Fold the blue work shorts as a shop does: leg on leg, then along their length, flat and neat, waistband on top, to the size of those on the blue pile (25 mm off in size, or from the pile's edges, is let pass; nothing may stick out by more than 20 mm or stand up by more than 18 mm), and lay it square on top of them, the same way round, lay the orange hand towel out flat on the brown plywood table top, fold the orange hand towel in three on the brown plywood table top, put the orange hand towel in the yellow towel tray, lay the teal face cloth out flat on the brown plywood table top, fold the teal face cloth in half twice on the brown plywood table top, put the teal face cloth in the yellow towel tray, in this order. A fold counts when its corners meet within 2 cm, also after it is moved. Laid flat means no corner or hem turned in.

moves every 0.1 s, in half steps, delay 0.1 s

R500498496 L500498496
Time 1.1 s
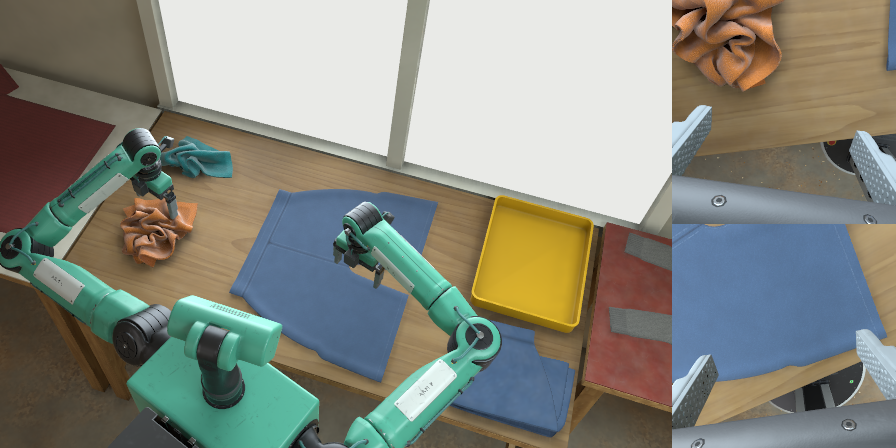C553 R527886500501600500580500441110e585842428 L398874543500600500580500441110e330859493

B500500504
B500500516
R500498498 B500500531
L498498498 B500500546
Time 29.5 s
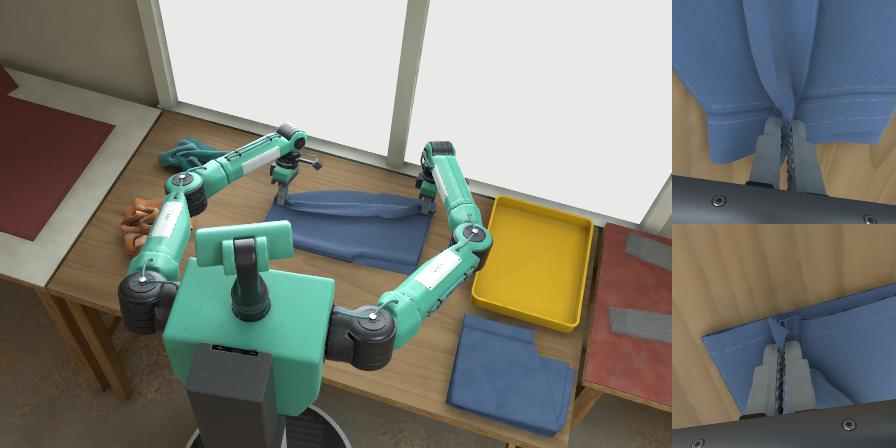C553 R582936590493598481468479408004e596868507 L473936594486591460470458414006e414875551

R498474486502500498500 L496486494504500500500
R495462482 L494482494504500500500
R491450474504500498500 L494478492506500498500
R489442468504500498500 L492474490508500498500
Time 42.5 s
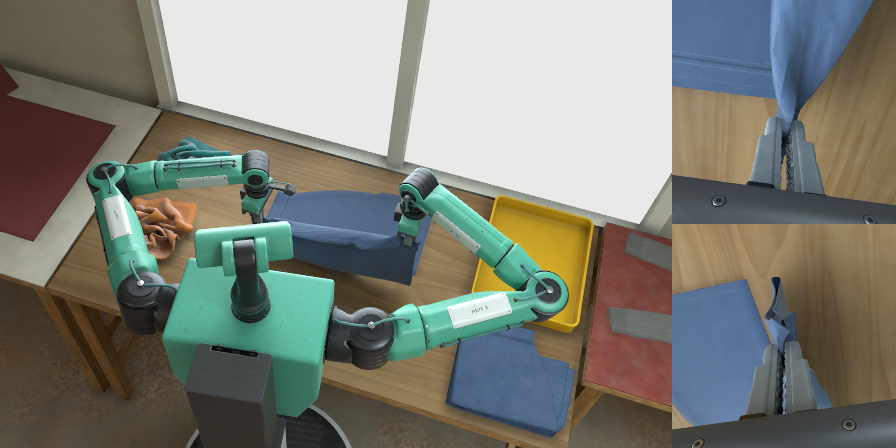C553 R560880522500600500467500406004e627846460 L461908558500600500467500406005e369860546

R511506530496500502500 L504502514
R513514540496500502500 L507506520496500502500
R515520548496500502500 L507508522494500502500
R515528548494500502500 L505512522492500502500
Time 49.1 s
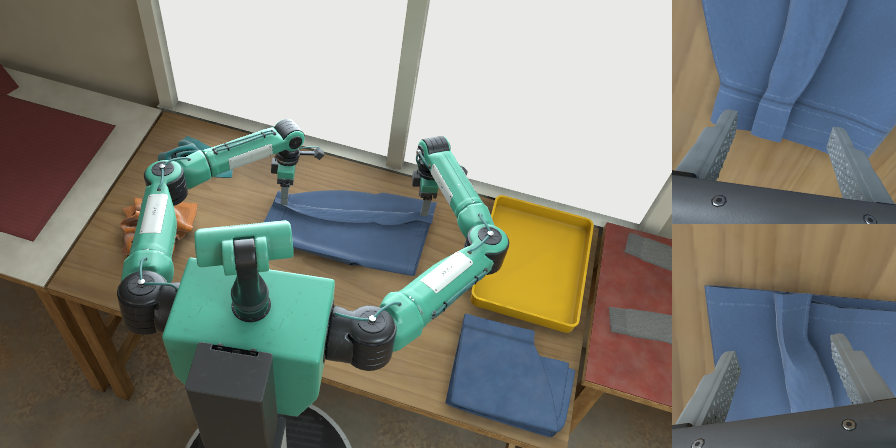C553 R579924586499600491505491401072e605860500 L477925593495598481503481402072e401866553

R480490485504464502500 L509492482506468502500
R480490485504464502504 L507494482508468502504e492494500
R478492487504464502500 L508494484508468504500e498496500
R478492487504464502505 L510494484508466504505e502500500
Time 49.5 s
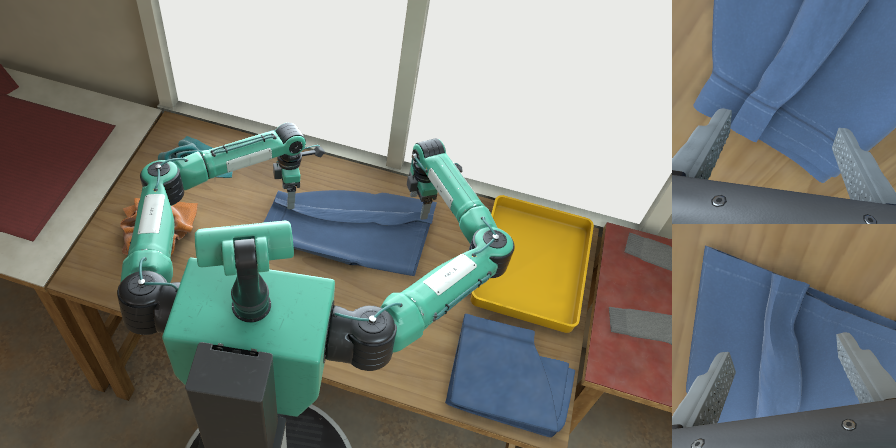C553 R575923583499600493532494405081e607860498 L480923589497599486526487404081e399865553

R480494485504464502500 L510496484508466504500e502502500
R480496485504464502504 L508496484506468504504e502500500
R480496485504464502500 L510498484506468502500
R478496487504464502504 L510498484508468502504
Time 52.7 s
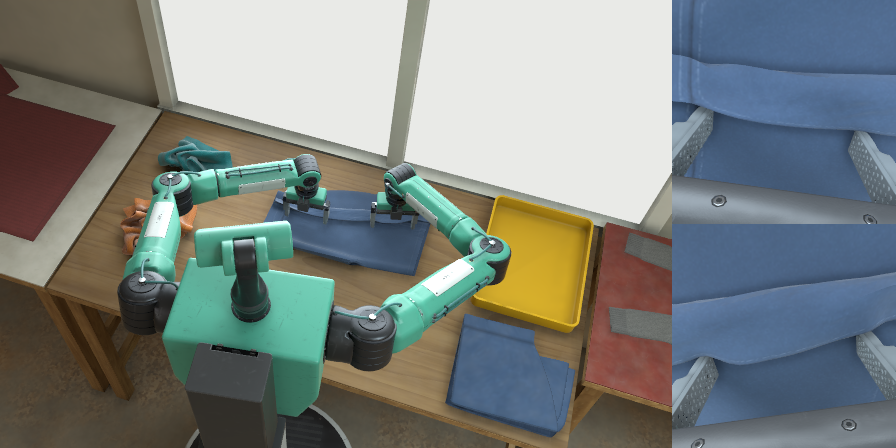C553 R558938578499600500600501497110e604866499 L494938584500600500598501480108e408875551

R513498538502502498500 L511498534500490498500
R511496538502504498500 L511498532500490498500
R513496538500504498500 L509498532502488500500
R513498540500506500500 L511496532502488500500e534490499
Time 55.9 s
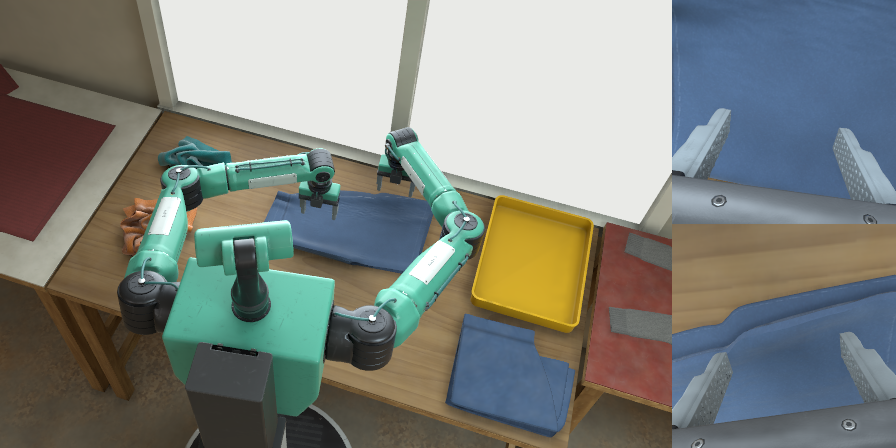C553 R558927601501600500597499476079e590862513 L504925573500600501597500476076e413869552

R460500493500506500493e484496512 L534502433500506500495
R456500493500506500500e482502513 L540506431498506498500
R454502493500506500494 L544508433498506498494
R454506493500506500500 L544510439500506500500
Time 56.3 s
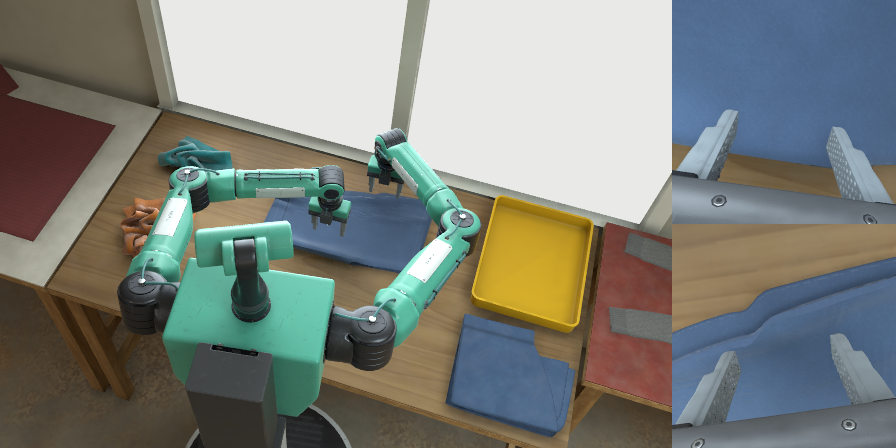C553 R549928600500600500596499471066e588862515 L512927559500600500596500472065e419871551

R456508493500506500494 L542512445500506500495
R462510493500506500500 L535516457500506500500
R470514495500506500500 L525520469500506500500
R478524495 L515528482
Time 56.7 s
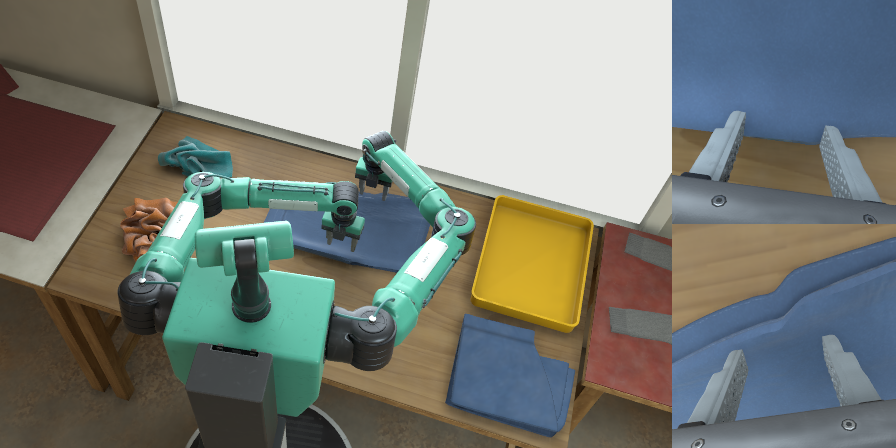C553 R541930599500600500594500467060e585864517 L520930550500600500595500467060e428874549

R486532496 L508534490
R490528498 L502528496
R494518498 L500518496
hold
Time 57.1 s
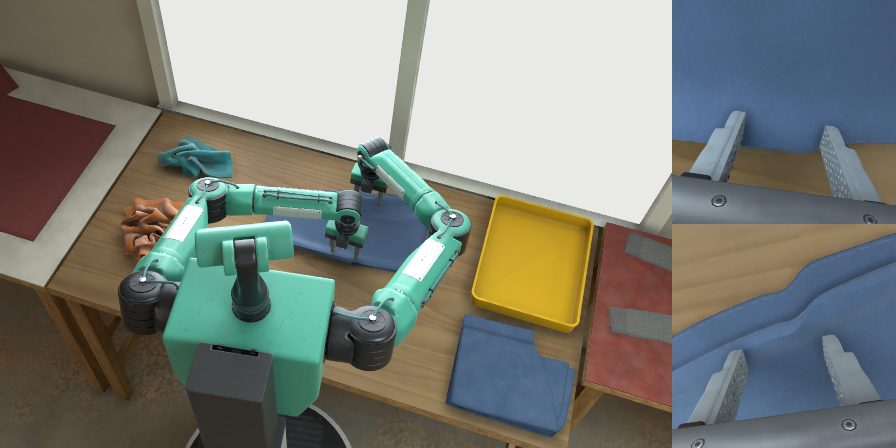C553 R539937598500600499594500467060e584867517 L522936549500600500594500467060e429877548

hold
R498498498
L498498500
hold
R500500498 L498502498
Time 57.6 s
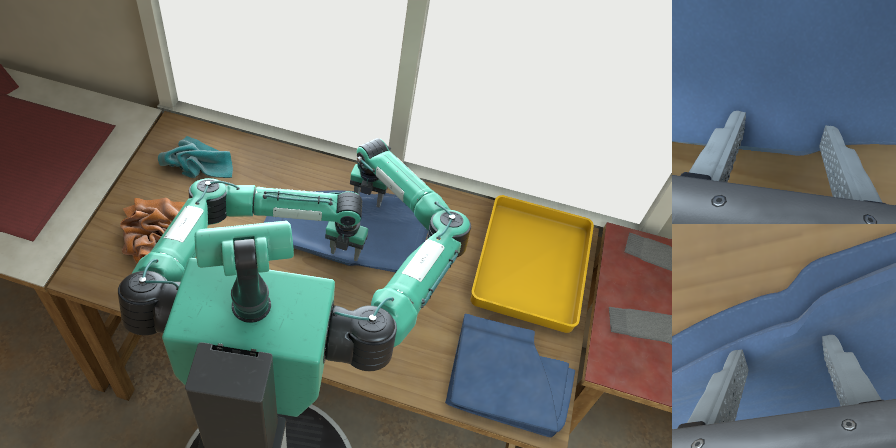C553 R539937598500600500594500467060e584867517 L522937549500600500594500467060e429877548

R500504498 L498504498
R498506498 L498506498
R498506498 L498506498
R498506498 L498506498
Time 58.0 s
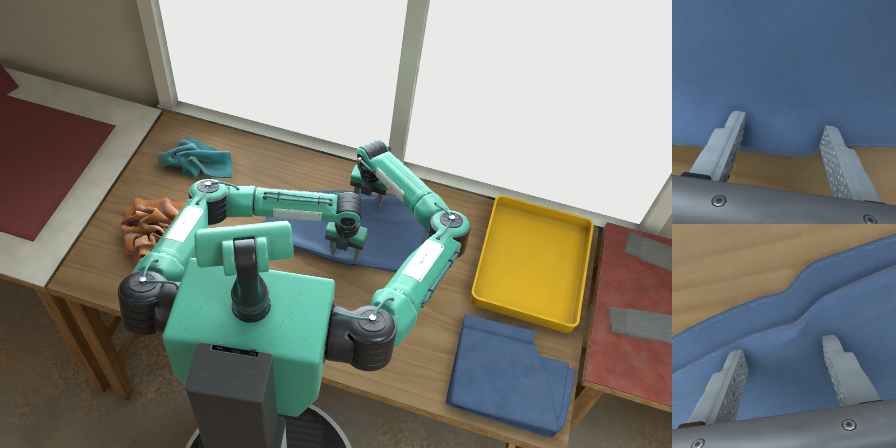C553 R539938598500600500594500467060e583868517 L522938549500600500594500467060e429878548

R498506498 L498506500
R498506498 L498506500
R498508498 L498506498
L498506498
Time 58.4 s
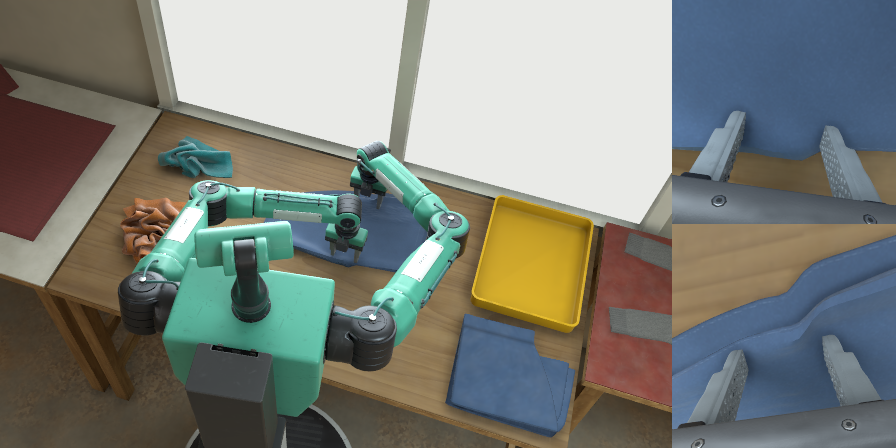C553 R539939598500600500594500467060e583868517 L522940549500600500594500467060e429879547

L500508500
hold
hold
hold
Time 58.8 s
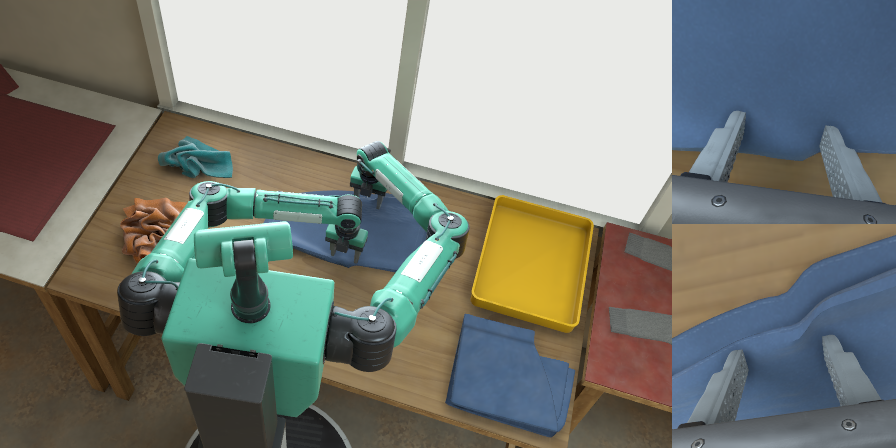C553 R539939598500600500594500467060e583868517 L522940549500600500594500467060e430879547

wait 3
R498506498500500500494 L498504498500500498494
hold
L498506500
hold
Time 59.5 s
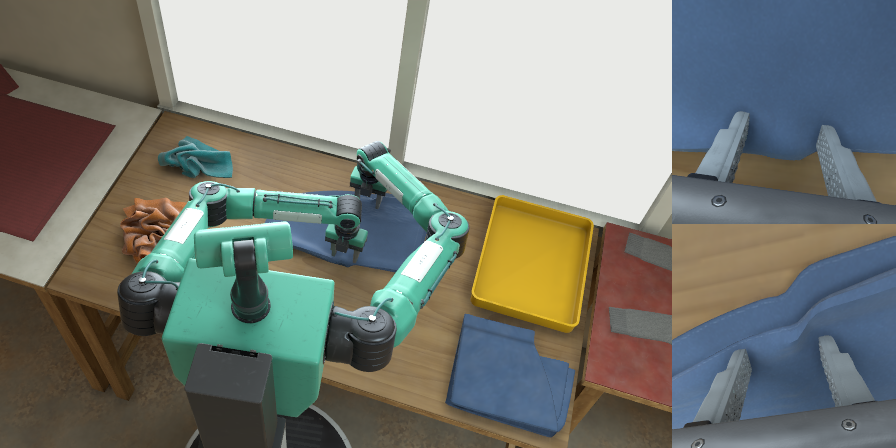C553 R539939598500600500594500467054e583868517 L522940549500600500594500467054e429879547

R500506498500500500494 L498506498500500500494
hold
hold
R500508498
R500508498500500500493 L500506498500500498494
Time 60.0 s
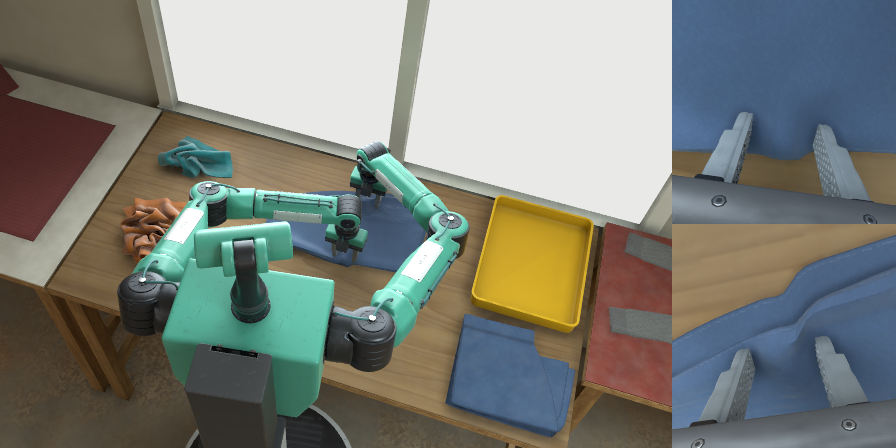C553 R539939598500600500594500467049e583868517 L522940549500600500594500467049e429879547

hold
R498506498
hold
R498508498500500500494 L498506498500500500493
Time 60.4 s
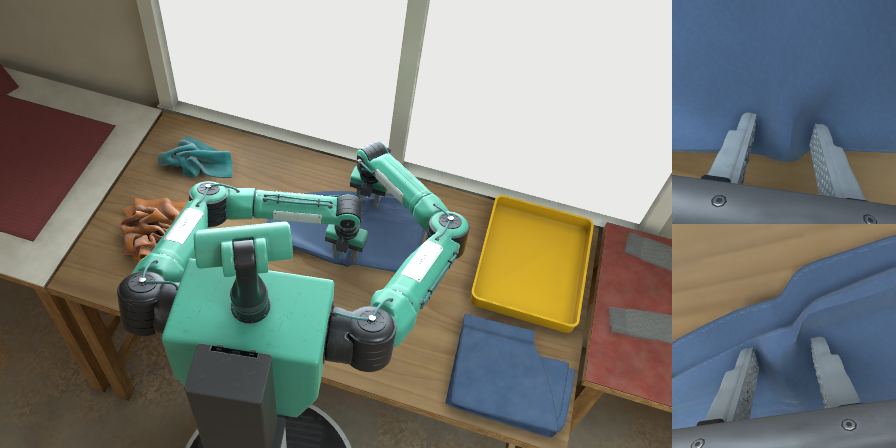C553 R539939598500600500594500467042e583868517 L522940549500600500594500467043e429879547

hold
R500506496
hold
R500506498500500500494 L498506498500500500494
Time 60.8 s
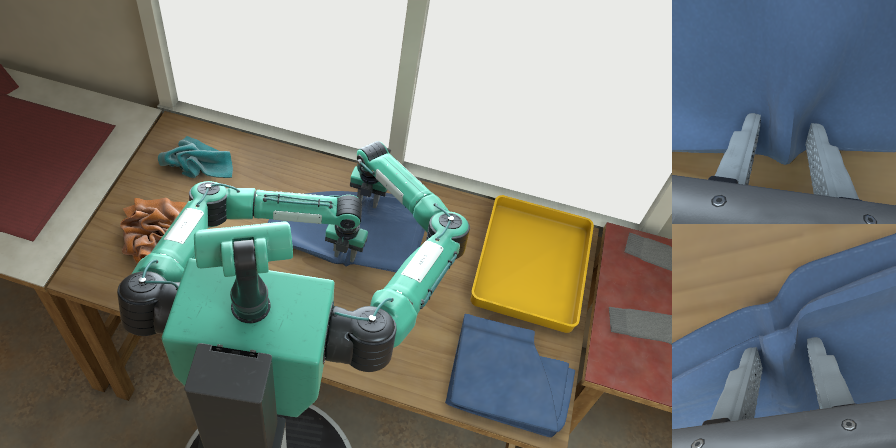C553 R539939598500600500594500467037e583868517 L522940549500600500594500467037e429879547

hold
R498508498
hold
R498506498500500500493 L498506498500500500493
hold
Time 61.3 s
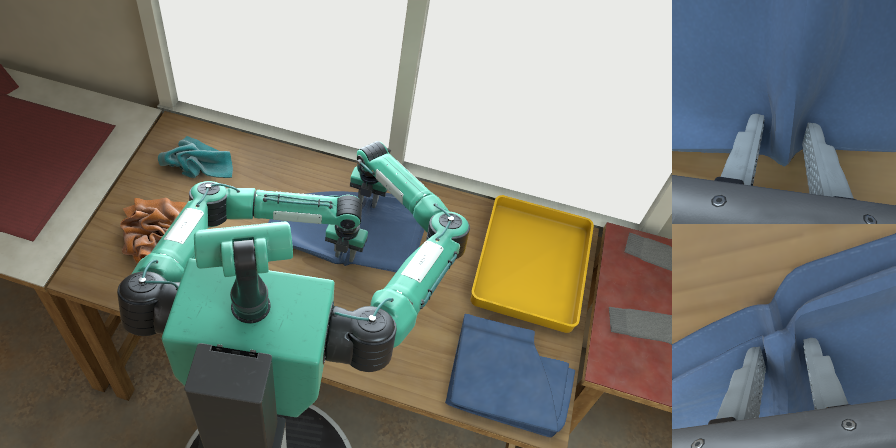C553 R539939598500600501594500467025e583868517 L522940549500600501594500467026e429879547

R500508498
hold
R500506498498500500494 L498506498498500500493
hold
R498508498
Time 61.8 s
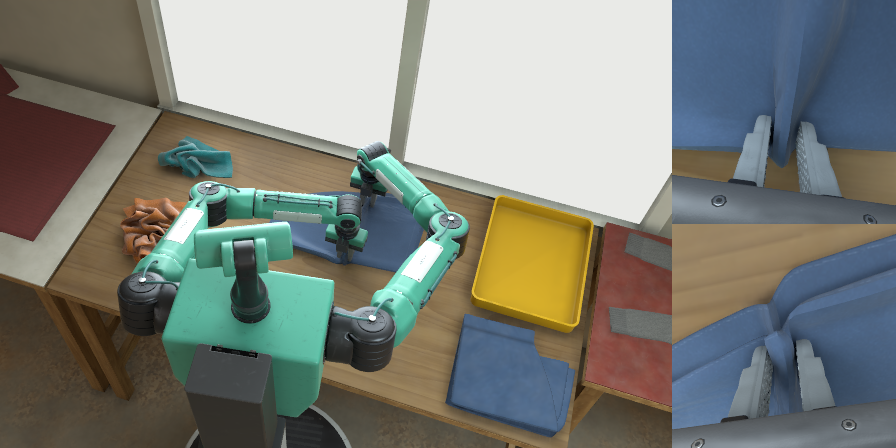C553 R539939598500600500594500466020e583868517 L522940549500600500594500467021e429879547

hold
R498506498500500500493 L498506498500500500493
hold
hold
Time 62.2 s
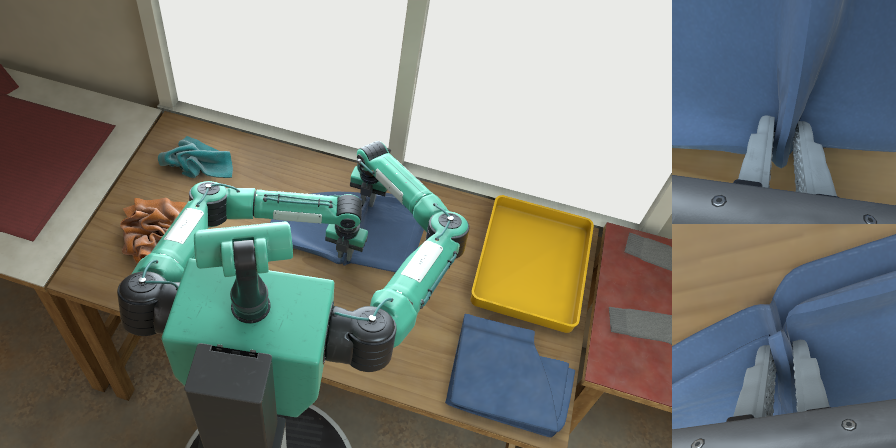C553 R539939598500600500594500466015e583868517 L522940549500600500594500467016e429879547

hold
R500508498500500498493 L498508498500500500492
R500506498500500498493 L498506498500500500492
R500506496500500500494 L498508498500500500494
R500508498500500500494 L498508498500500500494
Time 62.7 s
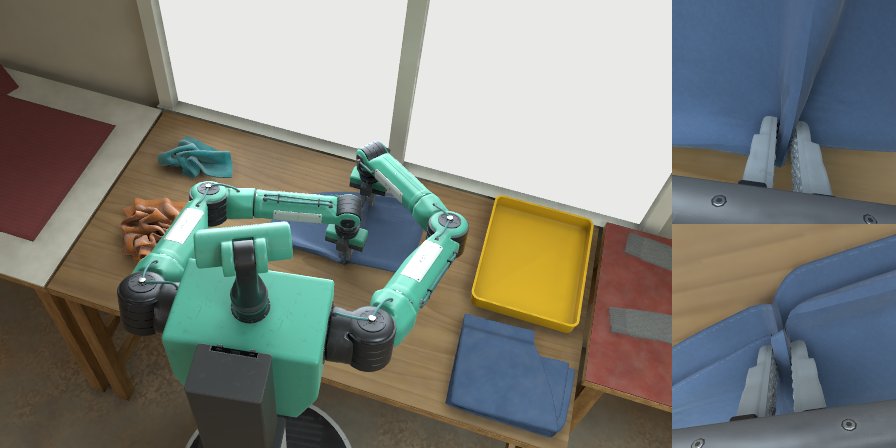C553 R539939598500600500594500466011e583868517 L522940549500600500594500467011e429879547

R500508498500500500495 L498506496500500500494
L498506496500500500495
R500506498 L498508496498500500495
hold
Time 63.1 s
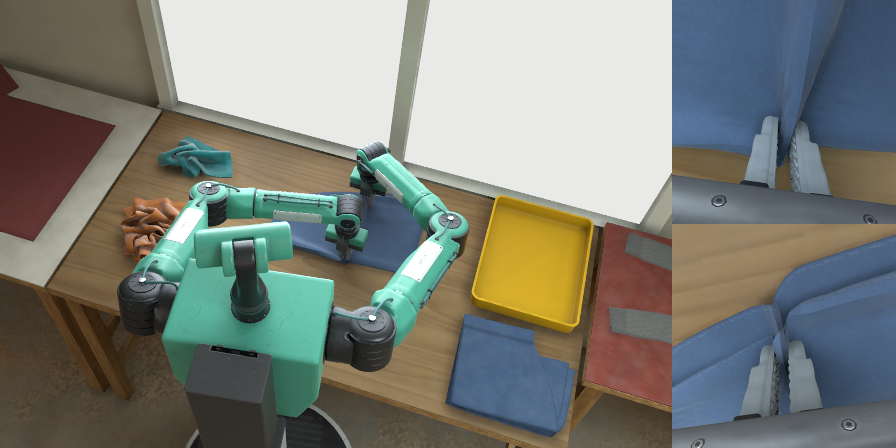C553 R539939598500600500594500467009e583868517 L522940549500600501594500467010e429879547

hold
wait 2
R500502498 L498502496
R500498498 L498498496
R500486498 L498488496
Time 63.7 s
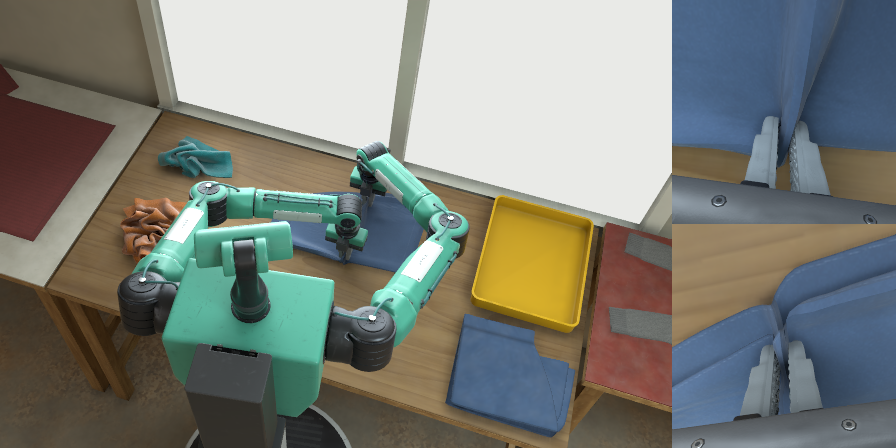C553 R539939598500600500594500467009e583868517 L522939549500600500594500467010e429879547

R500474498 L498476496
R500460498 L498462496
R500450498500498500500 L498452496
R498446498 L498446496
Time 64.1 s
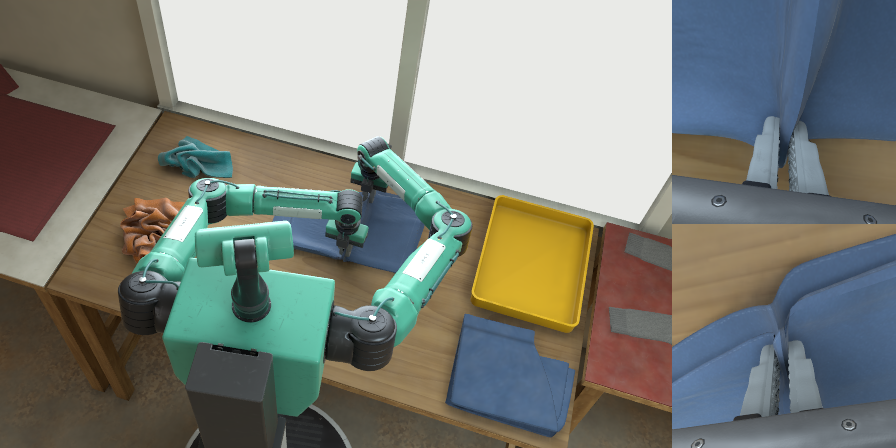C553 R540932598500600500594500467008e585865517 L522932549500600500594500467009e429876548

R498446498 L498446496
R498448498 L496446496
R498448496 L496448496e498472506
R496448496 L496448496e500470506
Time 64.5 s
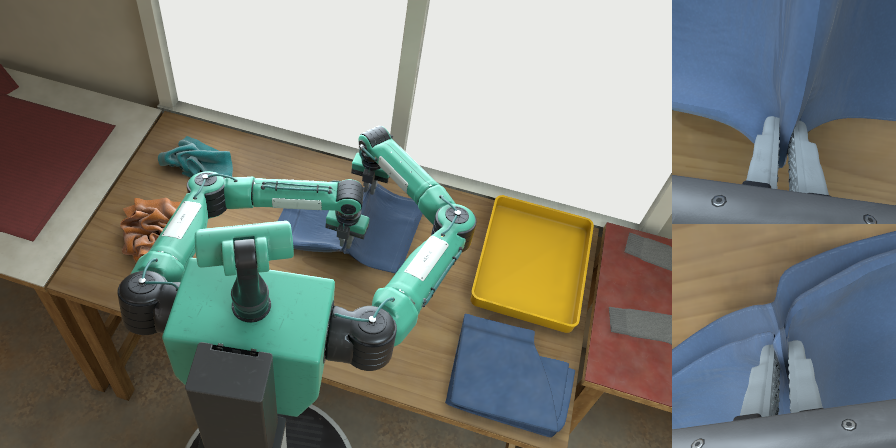C553 R539921598500600500595500467008e586859517 L522921548500600500594500467009e429870550

R496448496 L498448494e500476504
R496446494 L498448494e502476504
R498448494 L496450494e502476504
R498456494 L496456494498502500500e498478504
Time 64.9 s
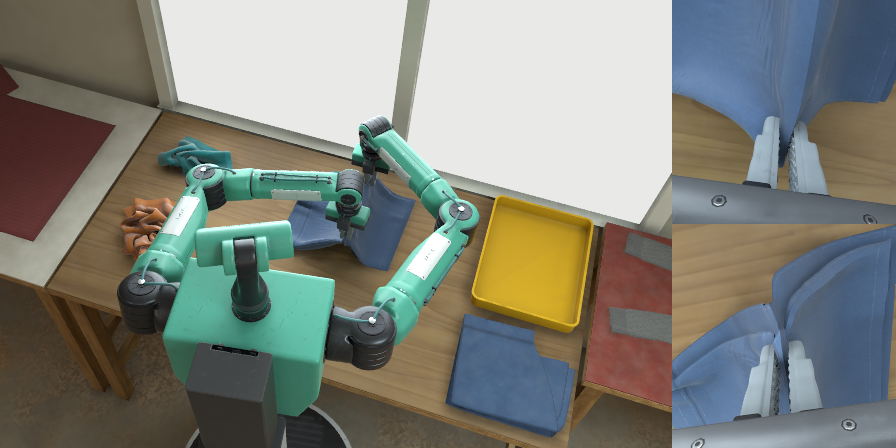C553 R539911597500600500595500467008e587854516 L522911547500600500594500467009e429864551

R496464494 L496466494e500484502
R496476496 L496478496500500500500
R496482498 L498484498
hold
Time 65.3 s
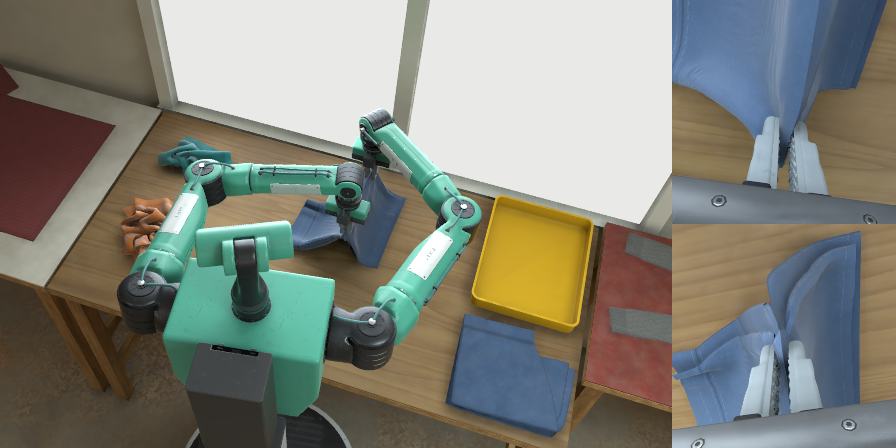C553 R539905597500600500594500467008e587852516 L521905547500600500594500467009e429862551

L498496498
hold
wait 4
R498496498 L498496498
R498490498 L498490498
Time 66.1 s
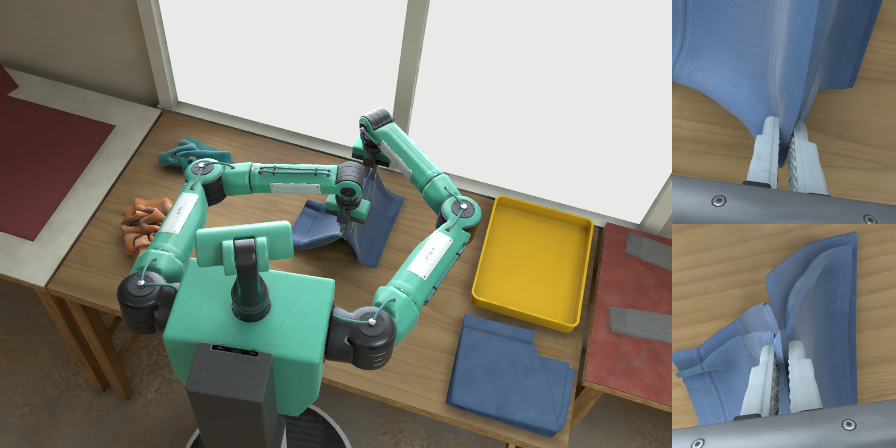C553 R539905597500600500595500467008e587852516 L521905547500600500594500467009e429862551

R498480498 L498480496
R498464498500502500500 L496466496
R498450498 L496452496500502500500
R496432496500502500500 L496434496
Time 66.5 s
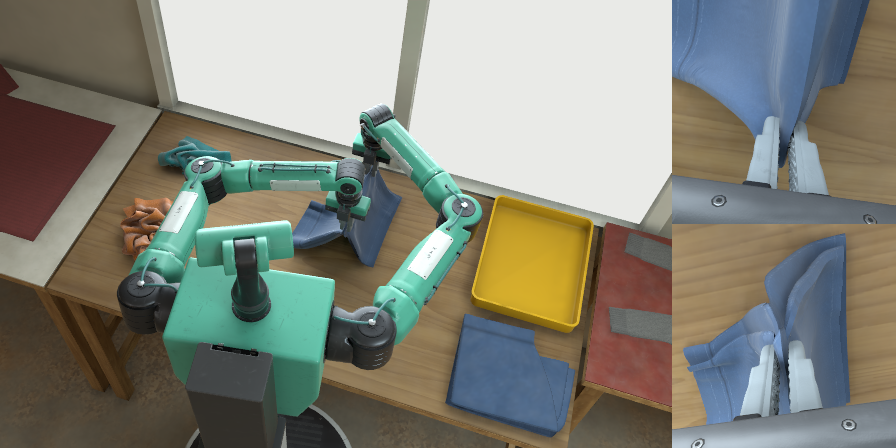C553 R539899597500600500594500467008e587849516 L521899547500600500594500466009e429858551

R496422496500502500500 L496424496500502500500e502440504
R496420496e492462502 L494422494e498426502
R496426494500502500500e492464504 L492426496500502500500e496438498
R496430494500504500500 L490432496e498440498
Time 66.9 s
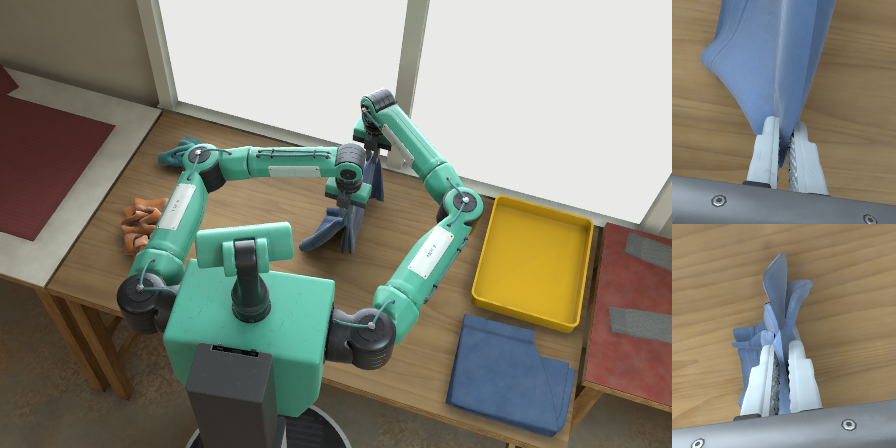C553 R539883596500600500594500465008e587841517 L521883546500600500594499465009e429845552

R496442494500504500500 L490442496500502502500e494442496
R496446494502506500500 L488446498500506502500e492450496
R494450492502510502500 L486452498502510502500e488454496
R490456490502516504500 L474456501502516504500e484446494
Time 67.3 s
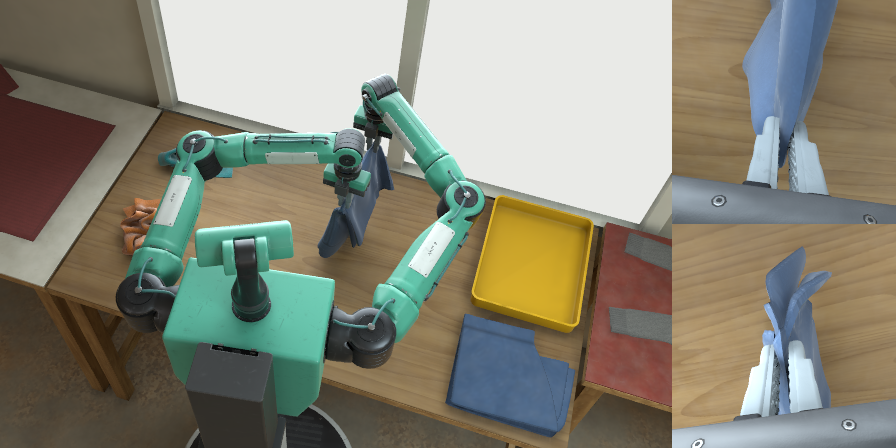C553 R538872595499600500592501461008e586836516 L519872546499600500592501461008e428834551

R488460490502520504500 L462458503502520506500e472454497
R486462490504522504500 L448462507502522506500e460448495
R482464491504522506500 L440466512504522504500e450456497
R480470489502522506500 L438470514504522504500e450474499
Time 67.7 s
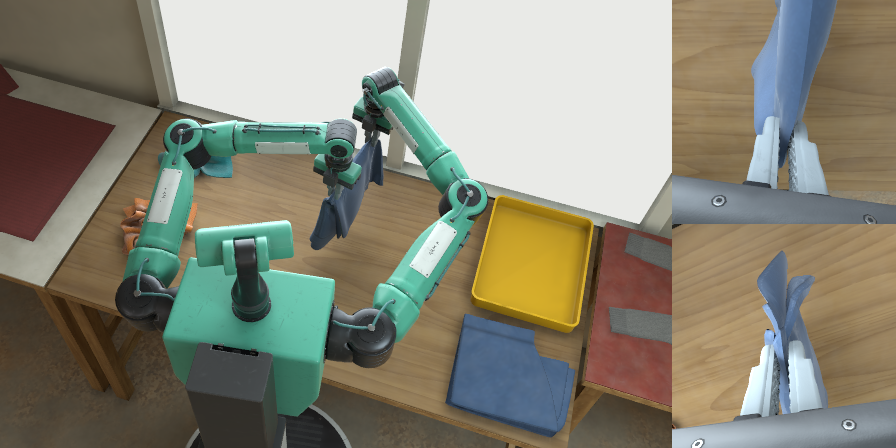C553 R536864593496600503585505447008e587833515 L509864548496600503585505448008e419822550

R478474489502522506500 L436476514502522506500e450474497
R480484489502522504500 L440484516502524506500e450468493
R480488489504524502500 L444488516502524504500e452478495
R478492489504524502500 L446492518502522504500
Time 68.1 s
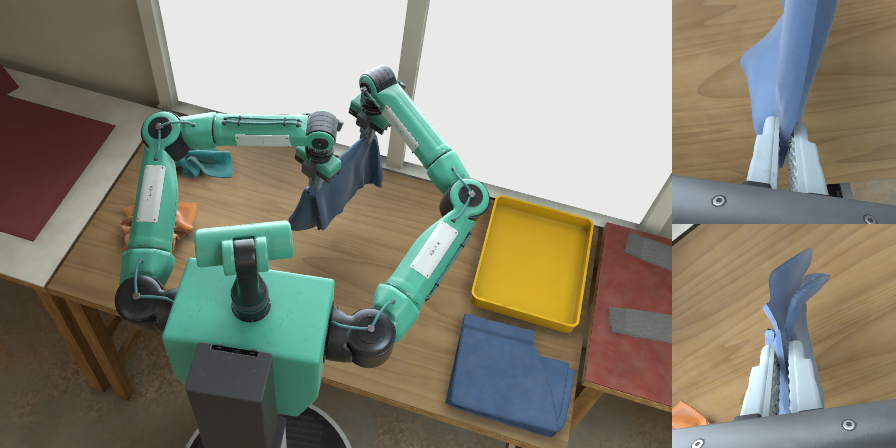C553 R532861591493600506575509434008e588832514 L497861551494600506575509434008e408817549

R478492491502522502500 L447494520502522502500
R476494491502522502500 L449494521502522502500
R474494491502524502500 L449494521502524502500
R472494491502524502500 L449494521502524502500
